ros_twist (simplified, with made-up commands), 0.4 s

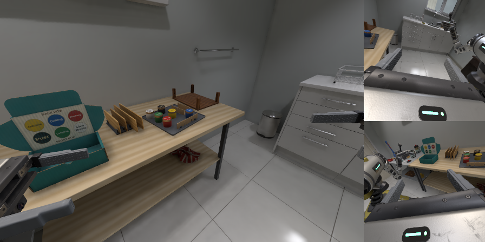R 321 -308 277, 27 95 -15, 96 -27 -4, 110. L 293 170 224, 34 -94 -7, -94 -35 5, 110. Base. Camera 129 -5 417, 87 -5 -49, -5 -100 0

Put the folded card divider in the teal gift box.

right_twist: {linear: {x: 0.000, y: 0.000, z: 0.000}, angular: {x: 0.00, y: 0.00, z: 0.00}}
right_gripper: {position: 0.110}
left_twist: {linear: {x: 0.000, y: 0.000, z: 0.000}, angular: {x: 0.00, y: 0.00, z: 0.00}}
left_gripper: {position: 0.110}
cmd_vel: {linear: {x: 0.196, y: 0.000}, angular: {z: 0.002}}
